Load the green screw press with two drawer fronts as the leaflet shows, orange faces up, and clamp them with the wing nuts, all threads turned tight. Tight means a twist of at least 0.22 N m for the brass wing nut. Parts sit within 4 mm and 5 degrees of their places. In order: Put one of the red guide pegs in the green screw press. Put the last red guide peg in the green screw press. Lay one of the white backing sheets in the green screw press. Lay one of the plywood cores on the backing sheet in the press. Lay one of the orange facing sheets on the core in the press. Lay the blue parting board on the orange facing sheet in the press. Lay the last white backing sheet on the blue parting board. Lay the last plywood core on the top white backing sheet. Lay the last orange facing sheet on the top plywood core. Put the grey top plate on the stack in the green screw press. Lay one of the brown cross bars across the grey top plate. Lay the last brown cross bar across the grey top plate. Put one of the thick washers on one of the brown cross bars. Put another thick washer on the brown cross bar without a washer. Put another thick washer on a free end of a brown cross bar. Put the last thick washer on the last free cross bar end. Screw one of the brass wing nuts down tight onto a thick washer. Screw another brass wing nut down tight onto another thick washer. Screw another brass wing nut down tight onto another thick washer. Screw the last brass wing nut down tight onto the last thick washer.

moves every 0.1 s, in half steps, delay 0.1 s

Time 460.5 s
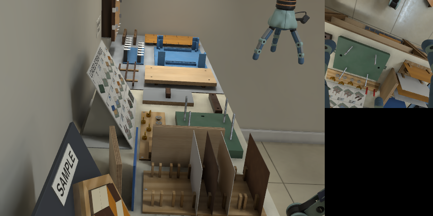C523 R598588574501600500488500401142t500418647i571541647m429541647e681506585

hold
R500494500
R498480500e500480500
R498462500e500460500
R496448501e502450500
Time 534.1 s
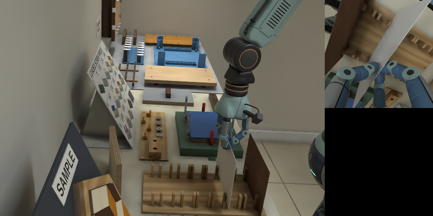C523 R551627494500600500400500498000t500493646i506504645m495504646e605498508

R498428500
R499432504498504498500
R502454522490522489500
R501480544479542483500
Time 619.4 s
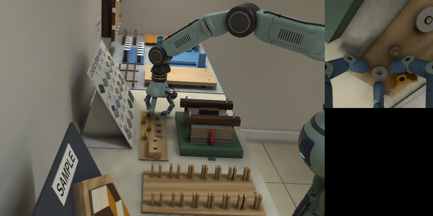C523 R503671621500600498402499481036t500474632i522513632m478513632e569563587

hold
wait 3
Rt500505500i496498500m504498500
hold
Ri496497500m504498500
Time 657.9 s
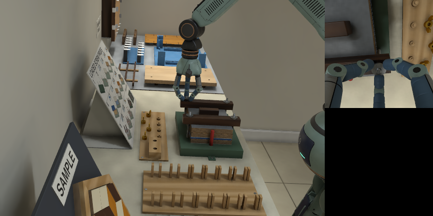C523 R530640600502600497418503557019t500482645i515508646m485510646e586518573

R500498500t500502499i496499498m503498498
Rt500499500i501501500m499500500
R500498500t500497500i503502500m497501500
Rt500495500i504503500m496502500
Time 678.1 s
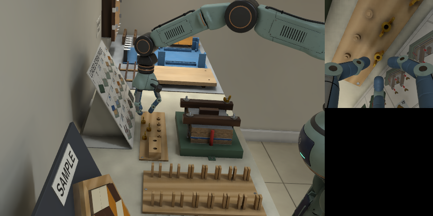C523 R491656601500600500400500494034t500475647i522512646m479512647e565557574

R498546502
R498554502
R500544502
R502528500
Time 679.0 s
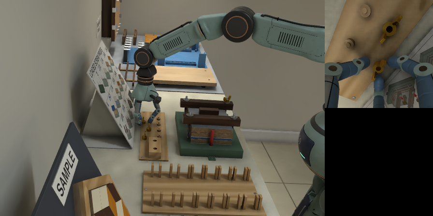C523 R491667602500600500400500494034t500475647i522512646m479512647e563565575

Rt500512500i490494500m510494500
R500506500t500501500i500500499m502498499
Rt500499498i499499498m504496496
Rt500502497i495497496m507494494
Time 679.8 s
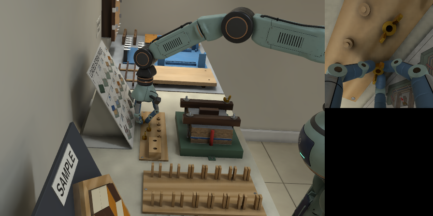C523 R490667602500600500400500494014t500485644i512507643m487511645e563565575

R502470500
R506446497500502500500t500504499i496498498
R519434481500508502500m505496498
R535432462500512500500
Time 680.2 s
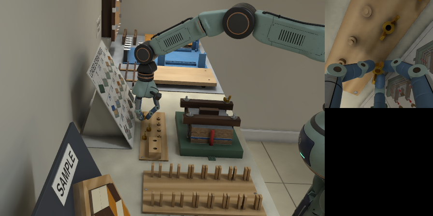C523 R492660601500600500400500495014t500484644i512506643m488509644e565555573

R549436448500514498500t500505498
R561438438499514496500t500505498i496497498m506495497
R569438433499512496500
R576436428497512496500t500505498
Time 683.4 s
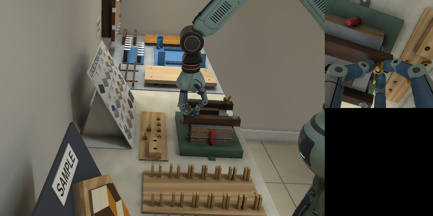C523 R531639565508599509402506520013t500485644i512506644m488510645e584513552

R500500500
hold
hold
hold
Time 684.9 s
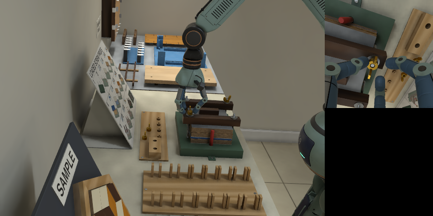C523 R527637565500600501402500520042t500468646i523513645m477515646e586512554

R466500491t500500501i504502501
R467500507t500503501
R471500521500498500500t500505500
R480502527500488500500t500506499
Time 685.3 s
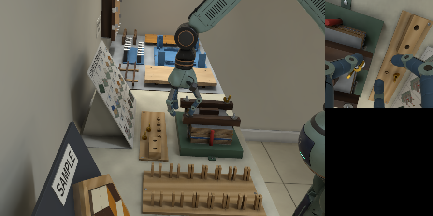C523 R519637564500600500402500520052t500463647i528516647m472517647e582516554

R492502529500476500500t500506499
R511502531500468500500
R524500523500468500500
R533502507500468500500
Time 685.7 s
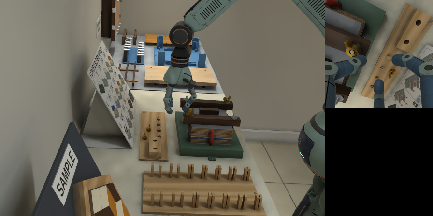C523 R520637569500600500400500503047t500471646i529516647m472517647e583516557

R537502492500468500500t500497501
R535502478500468500500t500495501
R529500467500468500500
R516500457500468500500t500495501
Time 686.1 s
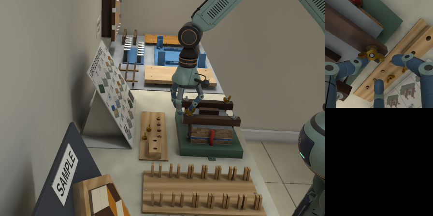C523 R527637567500600500402500479048t500470646i529516647m472517647e586512555

R501500453500468500500t500496501
R488500459500470500500t500497500
R477500467500470500500
R469500482500470500500t500502499
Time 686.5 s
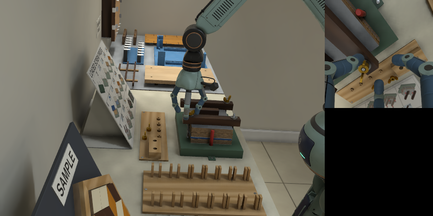C523 R526637558500600500410500457052t500463647i529516647m472517647e585512551

R467500497500470500500
R474500512500470500500t500506499
R482500525500468502500t500506499
R499502533500468500500
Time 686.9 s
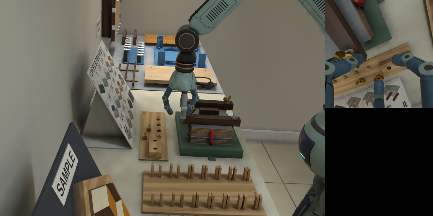C523 R521637558500600500422500437051t500466646i529516647m472517647e583515551

R513502532500468500500
R528502524500468500500t500498501
R541502514500468500500
R544502499500468500500t500495502
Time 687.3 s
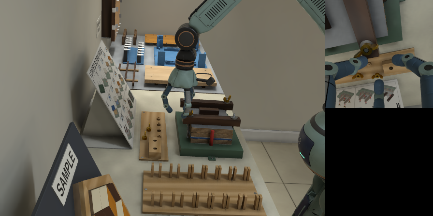C523 R524638563500600500439500421047t500471645i529516647m472517647e585512554

R542500485500468500500
R534500473500470500500t500496501
R525500464502470500500t500497500
R508500460502470500500t500499500
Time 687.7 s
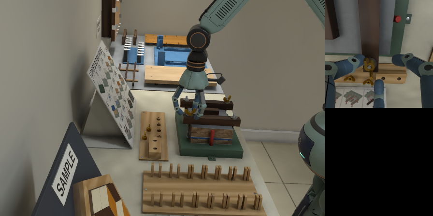C523 R532638560500600500459500409051t500465647i529516647m472517647e589509551

R494500462500468500500t500501500
R484502472500470498500t500504499
R476500486500470498500t500505499
R472500502500468500500t500506499
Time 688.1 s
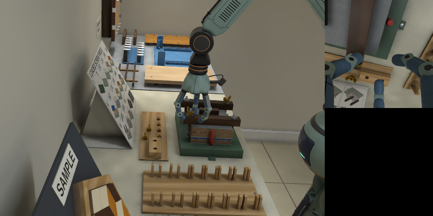C523 R532638553501600501481501402053t500463647i529516647m472517647e587510548

R472500516498468500500t500504499
R482502531500468500500
R498502539500468502500
R516500538500470502500t500497501
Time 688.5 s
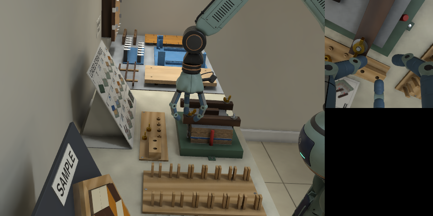C523 R527638557500600501505501400047t500471645i529516647m472517647e586511551

R527500534500470500500t500496501
R538500523500468498500t500495501
R544502509500468500500t500495501
R543500493500470500500
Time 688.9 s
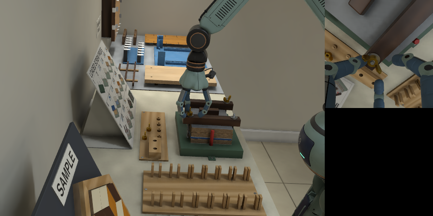C523 R534638562500600500532500405050t500466647i529516647m472517647e589508553

R537500480500470500500
R526500472500470498500
R511502468502470498500t500503500
R495502470502470500500t500505499
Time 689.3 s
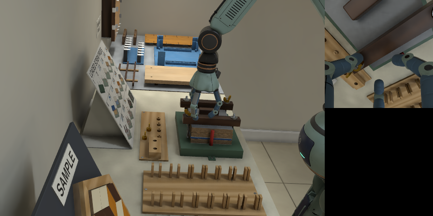C523 R540638558500600500553500415053t500461648i529516647m472517647e592506551

R482500476500468500500t500507499
R468500489498468500500
R466502505500468500500t500503500
R471502523500468500500
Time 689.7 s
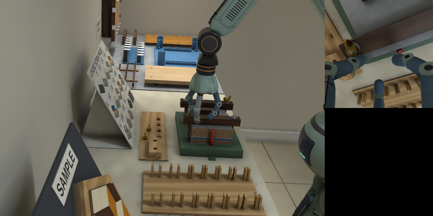C523 R537638555500600500568500427047t500471646i529516647m472517647e590508550

R477500534500468500500
R490502542500468500500t500494501
R503502544500468500500t500490502
R519502544500470500500t500488503
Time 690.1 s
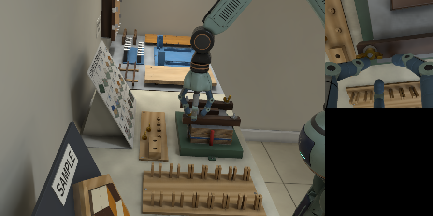C523 R534638561500600500584500446044t500476644i529516647m472517647e589509553

R530502538500476500500t500488503
R528502514500508500500t500494501
R525500492500544500500
R512500474500582500500t500503499
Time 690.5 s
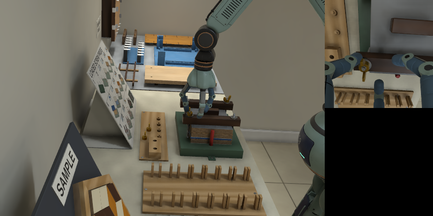C523 R539638565499600500584501445056t500458648i529516647m472517647e592507554

R501500465500606498500t500506499
R490500463498616498500t500509498
R480502465498622500500t500512498
R471502470498620500500t500514498
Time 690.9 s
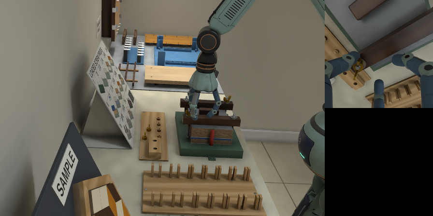C523 R537638558499600500518500402056t500457648i529516647m472517647e590507551

R462500476498622500500t500515497
R457500486498620500500t500516497
R453500497498618500500t500516497
R453500507498620500500t500517496
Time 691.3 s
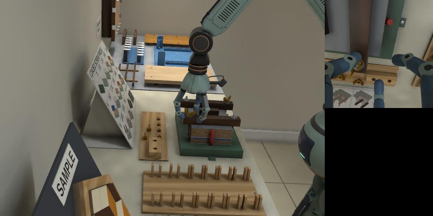C523 R529638556500600500435501424054t500461648i529516647m472517647e586511550

R456500517498618502500t500517496
R462500526500618502500t500518495
R467500533500614502500t500518495
R475498534501598504500t500518495
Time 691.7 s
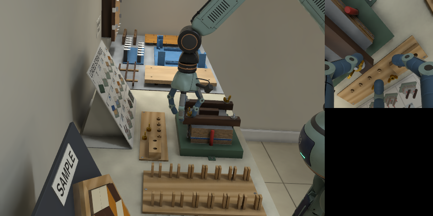C523 R523639560501600500401502489053t500463647i529516647m472517647e583515552

R479498532501578504500t500520495
R481500521501546504500t500523494
R481500511501518504500t500525493
Rt500527492
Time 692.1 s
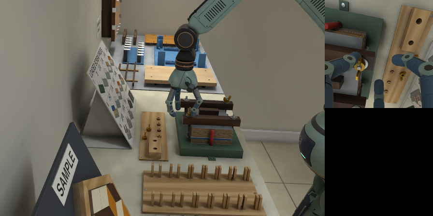C523 R523638565502600500406502534055t500459648i529516647m472517647e582515554

Rt500528492
R483498505t500515496i496498500m504497500
R498494500t500507498
R511486494t500505498i496498500m504497500
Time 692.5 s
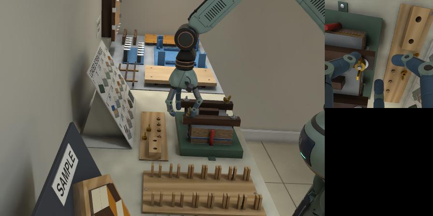C523 R524638564501600500406500535050t500460647i526515647m475514647e583514554

R510468497500500500500t500504499i496498500m504498500
R495458505498496498500t500506498i495497498m505497498
R463486526497488496500t500517495i482490491m519490491
R436526546499484496500t500529489i469482480m531482480
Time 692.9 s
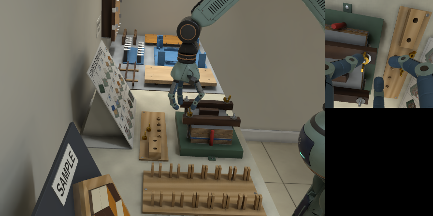C523 R521632566501600499405502531034t500468645i519511644m481511645e585513555

R424556558500482498500t500501501i502502502m497502502
R424568560500480500500t500496504
R428574562500478502500t500491507i515511509
R432572559501480504500
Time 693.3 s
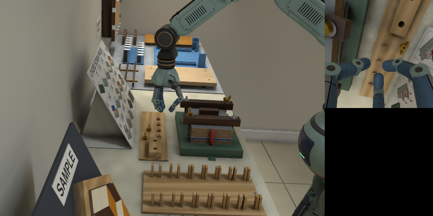C523 R503648580503600499401503514031t500475647i520512646m480511646e571532562

R445558549503484506500
R463540534503488506500t500501499
R481520519t500500499
R495508505501498504500
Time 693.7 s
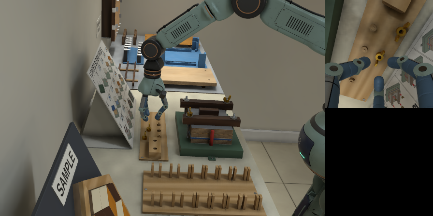C523 R497656587501600500400501507033t500476646i521513646m479512646e566545567

hold
hold
R500500500
hold
R500512500
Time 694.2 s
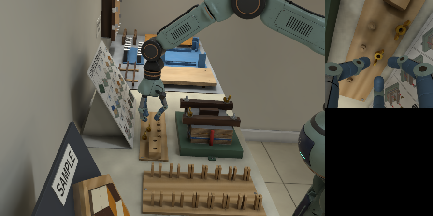C523 R496656587500600500400500507033t500475646i521513646m479512646e566545566

R500534500500498498500
R500548498
R498550498
R500536500
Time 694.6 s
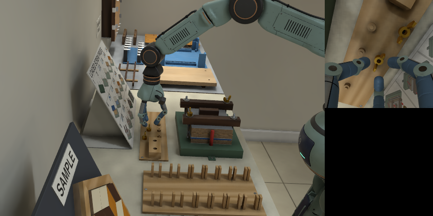C523 R496663586501600500400501506033t500475646i521513646m479512646e564551567

hold
R500502500
hold
Rt500499501
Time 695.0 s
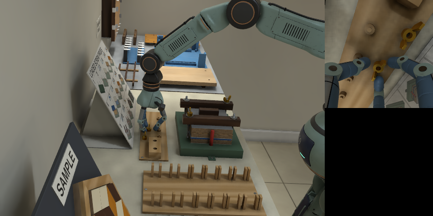C523 R496666586501600500400501506033t500476646i521513646m479512646e564553567

Rt500511500i490494500m510494500
R500502500
Rt500511500i490494500m510494500
R500504500t500503499i496497498m504497498
Rt500505497i494496496m507496496
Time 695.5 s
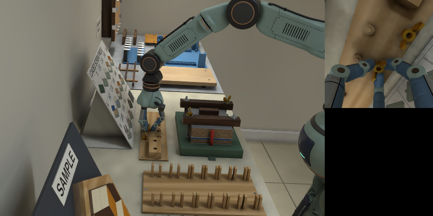C523 R496667586500600500400500506015t500484647i513508647m487508647e564553567

Rt500508495i491494494m509494494
hold
Rt500509496i491494495
hold
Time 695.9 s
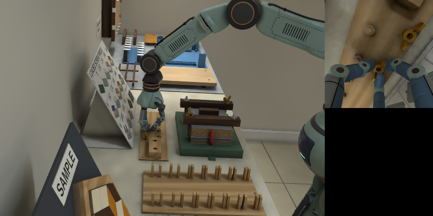C523 R497667586501600500400501506013t500485646i512508646m488508646e564553567

R498498500
R500482500
R500456500
R516436500500502500500i492493495m508493495
R546426495500506500500
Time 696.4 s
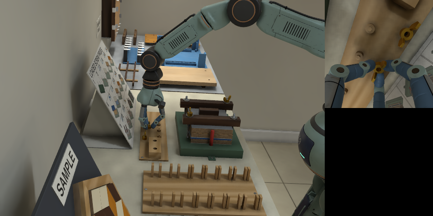C523 R498659586500600500400500506013t500485646i512508646m488508646e566546567

R574422493500510500500
R594424490500512498500
R607430488499512496500
R615434484499512496500i493492496m507494496
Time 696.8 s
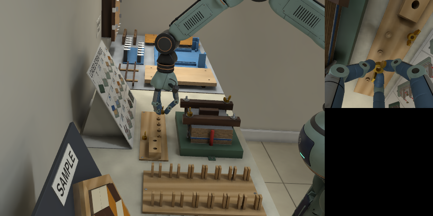C523 R513645585500600500401500513013t500485646i512508646m488507646e578523564

R618438480499514496500
R619444472499512496500
R620454463499510496500
R622462453497510496500
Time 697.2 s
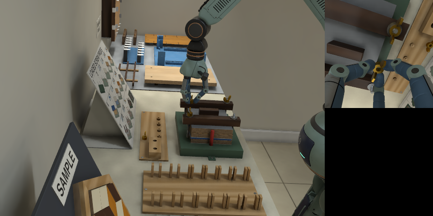C523 R542631578501600500403501523013t500485646i512507646m488507646e597504559

R618472450497510496500
R615476448499510496500
R589492458500508498500
R553512476500506502500m506493496
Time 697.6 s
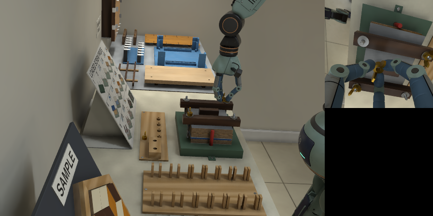C523 R564626569502600500404502529013t500485646i512507646m488507646e613493553

R521520491
R506512497
R500504500500500500500
hold
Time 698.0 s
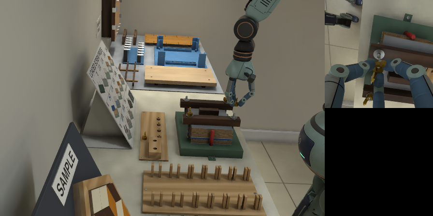C523 R569629567501600500405501531013t500484646i512507646m488507646e613493553

hold
R500512498500500498500
R498524498499500496500
R498530498499500494500
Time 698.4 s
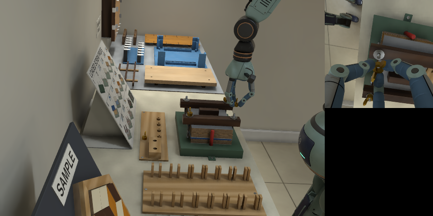C523 R568631567502600500405502531013t500484646i512507646m488507646e611495554

R500526498499500494500
R502516498
hold
hold
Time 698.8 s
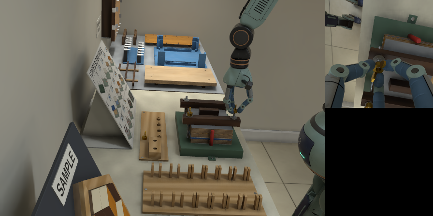C523 R568635566505600499405505531013t500484646i512507646m488507646e607497554

R500500500t500510496i494492496m505493497
hold
R500504500
R500508500
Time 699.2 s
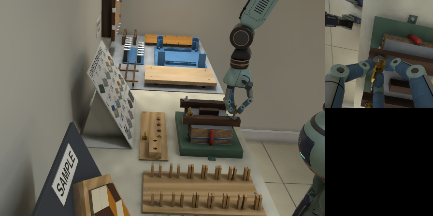C523 R568635566505600499405505531013t500484647i512507646m487507646e606497555

R500510500
R500510500
R500510500
R500508500
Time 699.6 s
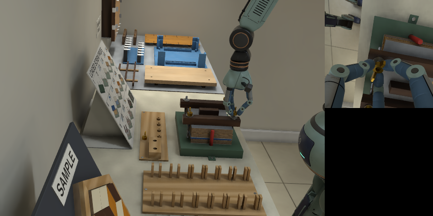C523 R568637566505600499405505531013t500484647i512507646m487507646e604498555

R500508500
R500510500t500511495i495492497
R500500500
hold
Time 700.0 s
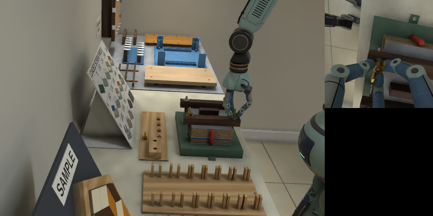C523 R568638566505600499405505531013t500484647i512507646m487507646e604498555

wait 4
R500500500t500509495i496494497m504494497
R498498500500500502500t500504498i499497499m502498499
R494496501501500504500t500499500i501500500m499500500
R490494502501500506500t500498500i503502500m498502500
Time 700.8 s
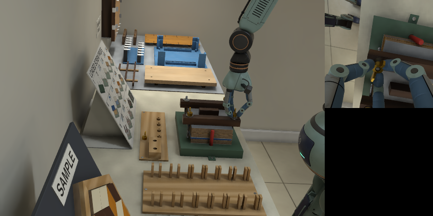C523 R568638566504600499405504531015t500482647i512507646m487506646e604498555

R488494502501500506500t500496500i504503500m496503500
R488496500501500504500t500489498i513508500m488508500
R482496491t500485498i514508501m486508501
R475498480t500486497m489507500
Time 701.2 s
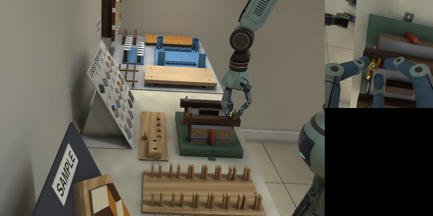C523 R565637566501600500405501531037t500471646i522512646m478512646e605498555

R469500482t500494499i507504500
R465500495t500501501i503502500
R466500513498500502500t500504501
R474500526498498502500
